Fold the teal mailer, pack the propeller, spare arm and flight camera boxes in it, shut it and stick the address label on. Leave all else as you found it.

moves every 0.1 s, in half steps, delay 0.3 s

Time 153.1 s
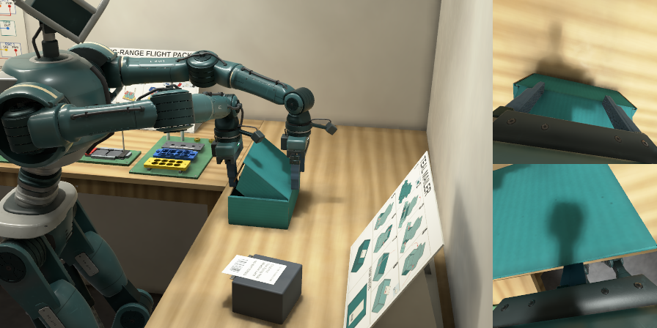C523 R494685630509600498479500402000e464610564 L537681639500600499480499402103e474617679

L495470527501500501484
L489476532
L483478535500500500484e492466551
L479480533e489468553
L473480530500500500484
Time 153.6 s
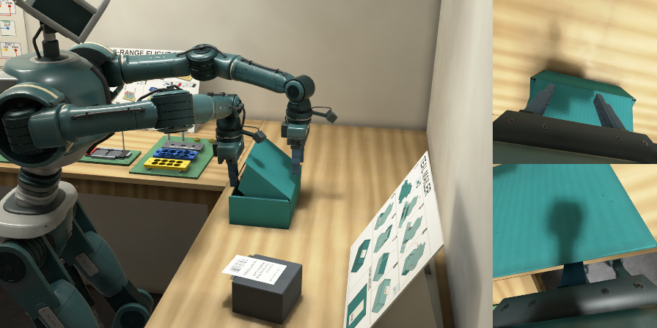C523 R495685630508600498479500402000e464611564 L536673644500600500480500402067e473612686

L471482527
L468480524499500501484
L466480523
L468484521
L481502515501500501500
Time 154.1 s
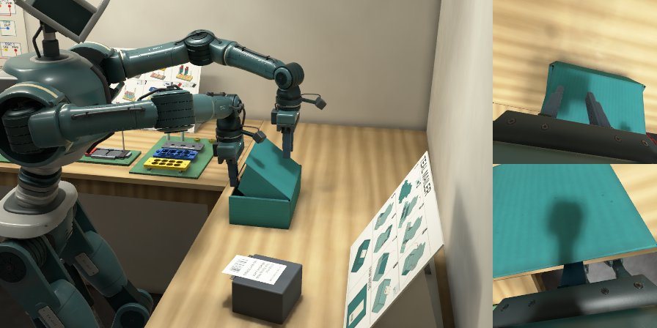C523 R495685630508600498479500402000e464611564 L529667653501600500480500402038e470605700

L496520504
L500530500
L499530501
L494532503e498504504
R501512499 L489536502
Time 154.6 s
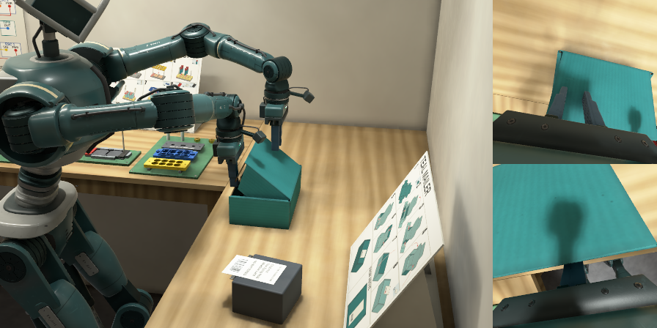C523 R495685630507600498479500402000e464611564 L523667656500600500480500402030e468604706

R501506499 L487534504
R494498497 L487534504
R472484482 L490532504
R450470467e491466454 L491530502
R446472462e488464451 L493532501
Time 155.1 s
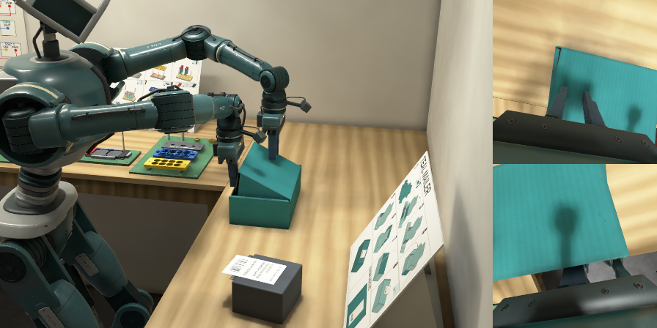C523 R494685630507600498479500402000e464611563 L520674657500600500480500402030e468606708

R456482470e489474461 L496532501
R475492482 L499530501
L500524500
L500518500
L500518500
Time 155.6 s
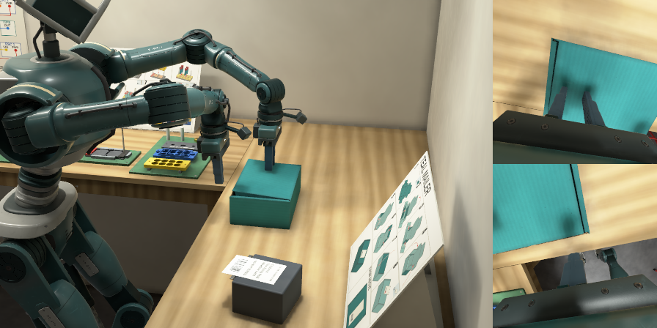C523 R483679623507600499479500402000e462604553 L519682657500600500480500402030e468609709

hold
hold
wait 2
R504502502
hold
hold
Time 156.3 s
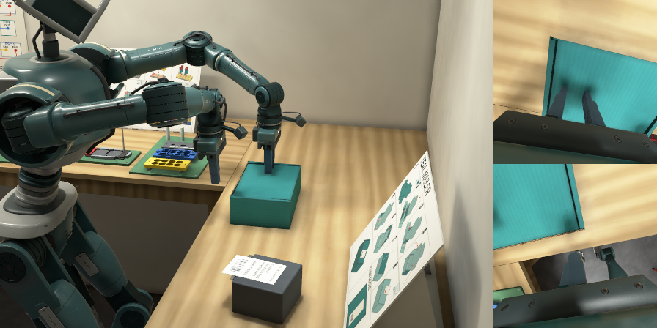C523 R483679622507600498479500402000e462604553 L519683657501600500480500402030e468610709

R503502500
hold
R503502497500498500500 L500514500500500503496
R501504480496492498500 L503496500
R500506456490486495510 L507474502501502501492
R500508432486480494508 L513446502501508499500
R495508415482474489510 L511432503503516500500e496466493
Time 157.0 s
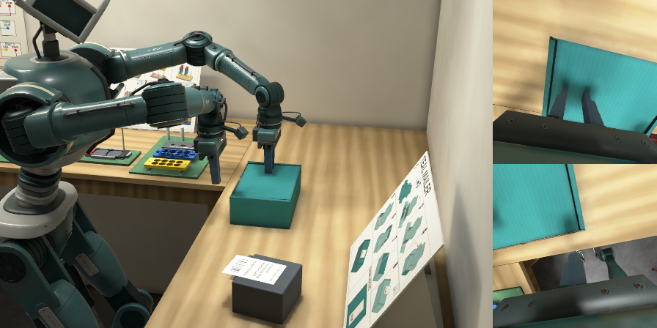C523 R483680620508600496483498401000e462604552 L519683657500600500480500402022e468610709

R494510408479470489500 L511452503503524500500
R498510409478470491504e479480457 L511478506501532499496
R499510414478470491500e478480458 L514492509497534497500
R498508415478470491504e476484459 L516492512493534495500
R498508415476472489500e476488459 L516494512490534495500
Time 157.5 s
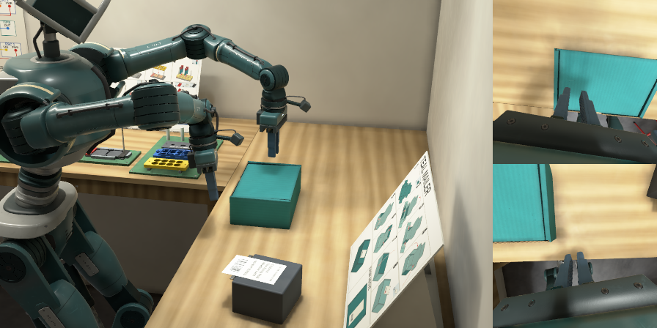C523 R482682599518597484505483402014e457600540 L522671658501600502462502407015e467604708

R499506419476472489504e476490462 L515496513490532495497
R500506424476472489500e476488465 L516496515490532495500
R503504427476472489504e476492465 L515496513490532495500
R503504427476472489500e474512454 L512498513492532497500
R504504431476472489504e470532444 L511498512493532498500
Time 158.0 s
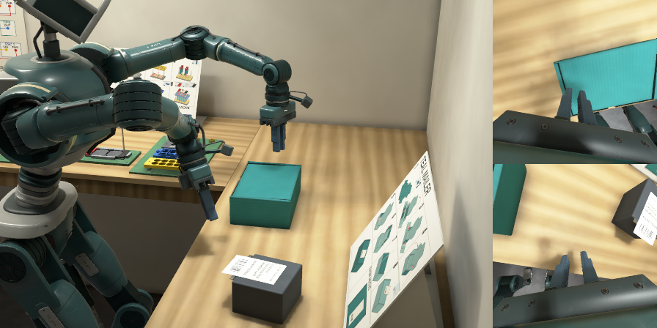C523 R482683577534590471529461412022e450596529 L526669662504600493435497424012e466606713

R506502432475472490500e467542443 L507500510496528498500
R506500435476474489504e460542442 L504500507499520499503
R508498438476472489500e453542440 L503500503500510500500
R511498441476472489505e449542444 L500500500501504501496
R512496442476472489500e441540445
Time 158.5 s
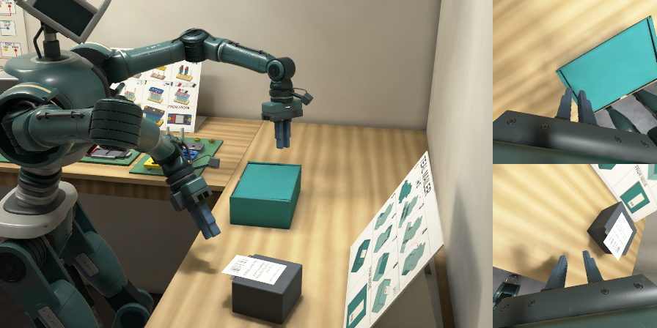C523 R483684556552577464546439436034e441604514 L528669665503599486417495444015e465609715

R514496447476472489504e437542449
R518494451476472489500e435542456
R518492454478472488500e431538460 L500500500
R514492462482478489500e441526468
R511494474486484494500e457522480
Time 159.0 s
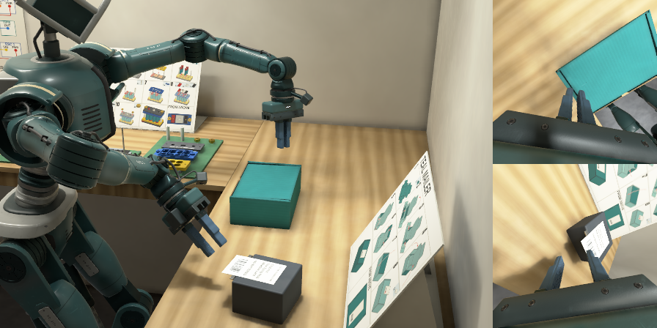C523 R487683543567565464553424462043e425615499 L528669665502599486417495445010e465609715

R506498486492492497500
hold
hold
R500500500
hold
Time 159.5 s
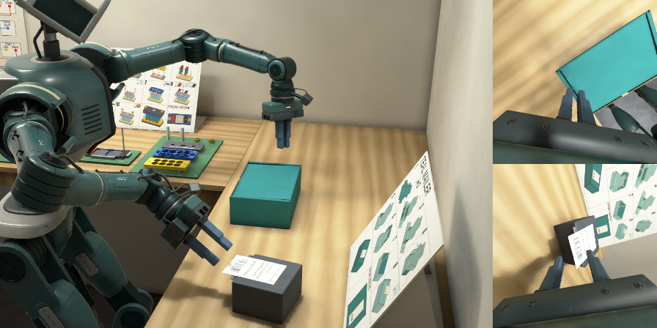C523 R489682536575557466552418477043e415620494 L528669665502599486417495445010e465609715

hold
hold
R499498499
hold
R499500501
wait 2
R509506495
R516514491500500500495
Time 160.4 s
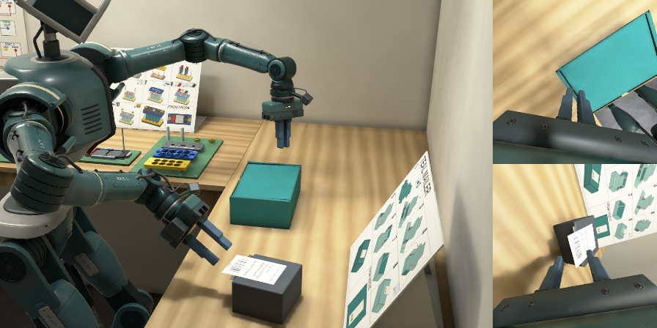C523 R489682536575557466552418477043e415620494 L528669665502599486417495445010e465609715

R525516488
R529516487500500500491
R527510488
R522504491500500500487
R510496496
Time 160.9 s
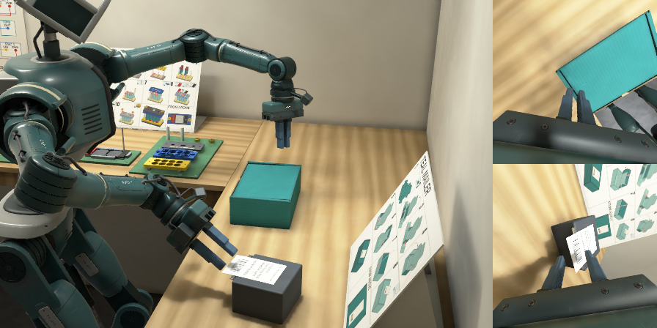C523 R494685534575557466552418477032e417621495 L528669665502599486417495445010e465609715

R499492499500500500484
R496490501
R496492501500500500489
R499494501
R494504503
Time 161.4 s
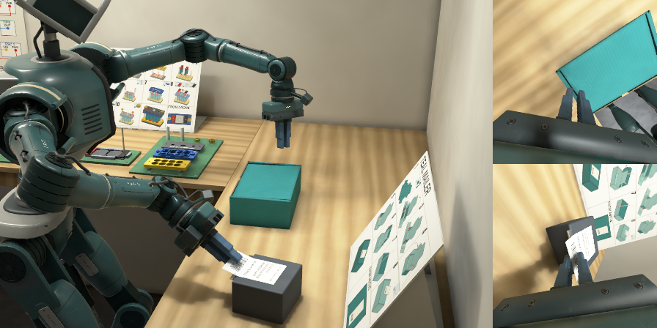C523 R496684533575557466552418477006e417620495 L528669665502599486417495445010e465609715

hold
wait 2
R496496501 L498500489500506500500
R499488501 L495498477500516500503
R501478499 L495494462499526499503
R506470497 L497490449497532500495
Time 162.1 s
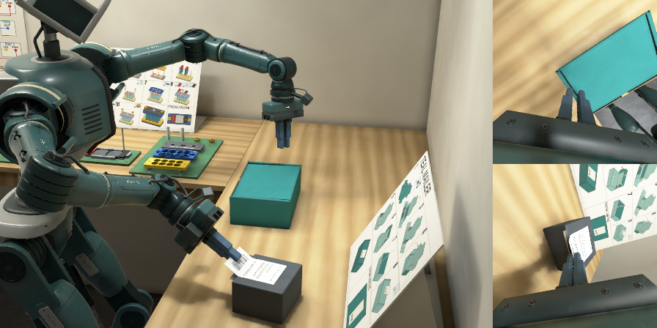C523 R497682533575557466552418477000e417620495 L528669664502599486416495446010e466609714

R510466496 L502482446496534498500
R513462493 L507476445494534497500
R514460492 L512472448493532495500
R516454494 L515472451493534495500
R514446495 L516478455490534495500
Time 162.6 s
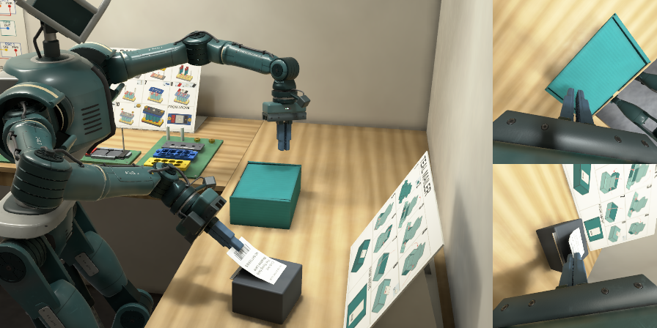C523 R499674532575558466553418477000e414617494 L528665651499599483404495473006e469609706

R513440502500498500500 L514488460490532495495
R510444534499494501500 L510504469493532495500e508506468
R510452570499490501500 L508516476494532497500e506508471
R510466594499490501500e568464535 L505522485494526497500
R510476602497492503500 L502522490497520497500
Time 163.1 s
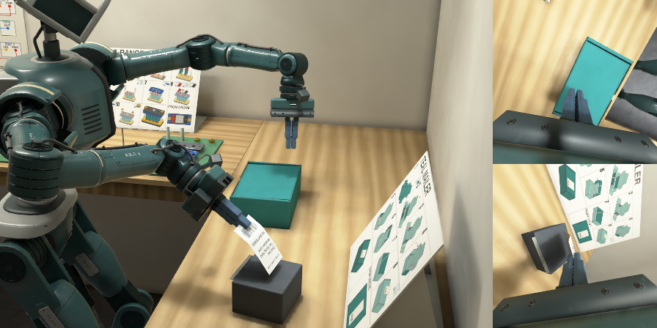C523 R502660534575558468553418478000e414613495 L532661639497597476400498505000e472610695

R507482602498494504500 L500512497499510499500
R505486604500494503500
R507488605500494503500e576474568 L500500500500500500500
R508490604500494503500e572476575
R510490605501494501500e566482578
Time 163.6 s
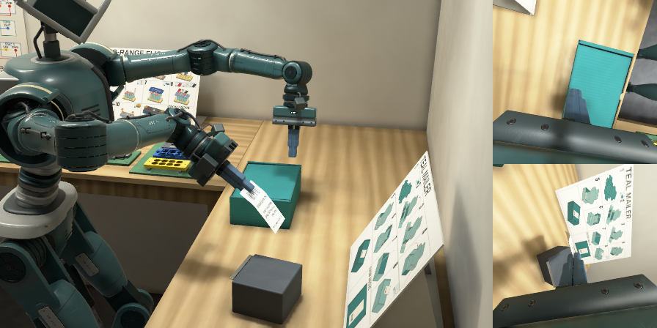C523 R504653561576559473557419483000e435605508 L533665637495597475402500520000e473613693

R508494604501494501500e560488583
R507496605500494503500e554490586
R508498604500494503500e547494587
R510500602501494501500
R511502607
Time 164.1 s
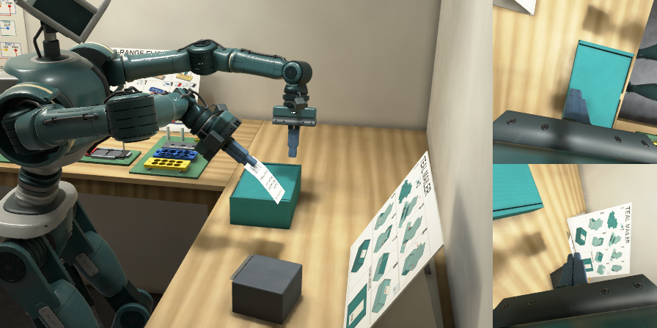C523 R507651589576561476559421486000e453600530 L533665637495597475402500520000e473613692

R511506604501496499500
R513514602501494499500
R516524600502494496500e519520594
R517534593502496493500e512520590
R515536573502496493500
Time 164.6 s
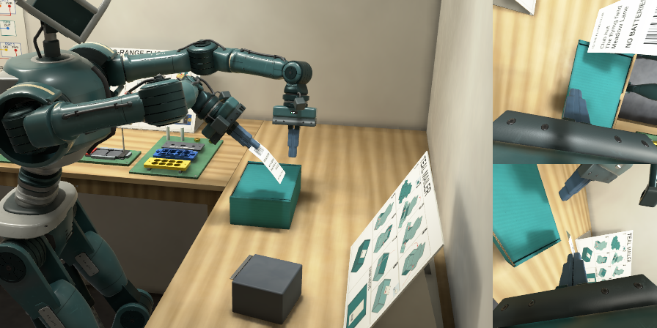C523 R510652618577561480560421488000e462603555 L533665637495597475402500520000e473612692

R511532547503498494500
R506518521
hold
hold
hold
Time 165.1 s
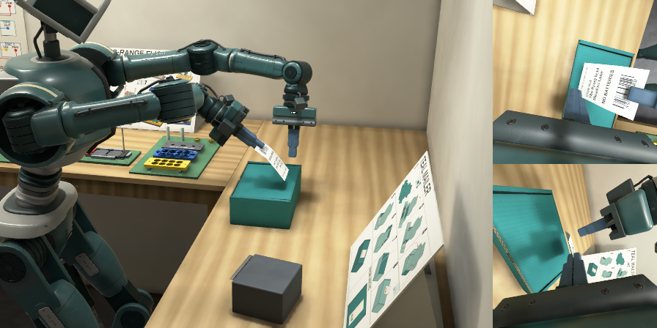C523 R513660635580558483557418488000e464608572 L533665637495597475402500520000e473613692

hold
R501506499
R501514499
R503522500
R501526501
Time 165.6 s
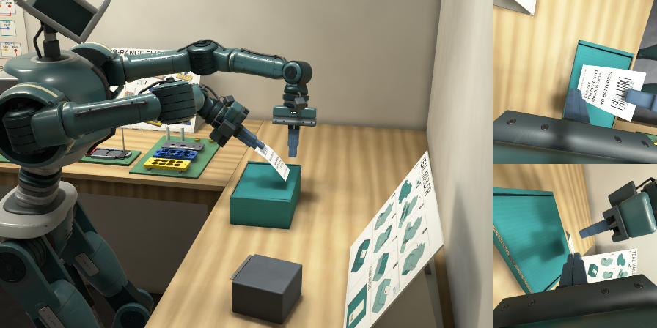C523 R513660635580558483556418488000e464608572 L533665637495597475402500520000e473613692

R501526501
R500522500 L500502500
R493522501 L496510498
R484524504 L489520494
R483526505 L483530491
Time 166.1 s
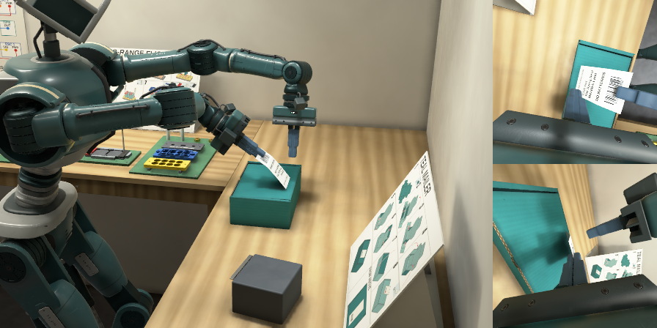C523 R514667634580558483556418488000e464612573 L533665637495597475402500520000e473613692

R483526505 L481538488
R483528502 L478542488
R486530502 L479542489
R489530502 L485538492
R491530502 L490534495
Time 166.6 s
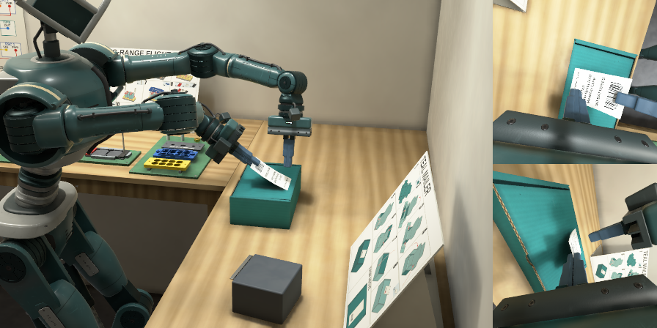C523 R509674635580558483556418488000e465616574 L528673635495597475402500520000e473616695

R496524501e500510508 L494528497
R496518501e500506506 L496526498
R497510500e500504503 L497518500
Re500502503 L499516501
L499518501
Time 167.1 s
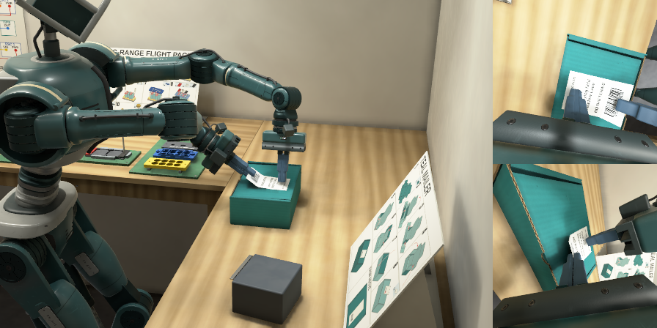C523 R507681636580557483556418488000e464620576 L526682633495597475402500519000e473620696

hold
hold
R500498500500500500510
R499494501500500500516
R493486501
R483480502
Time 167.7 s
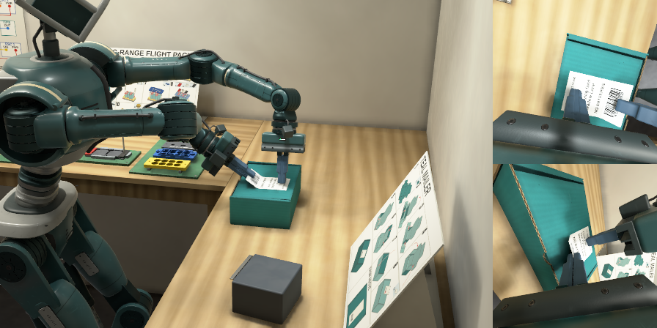C523 R507681636580557483556418488001e464620576 L526682633495597474402500519000e473620697

R471478507
R473482503
R477490483
R482496462
R490500447
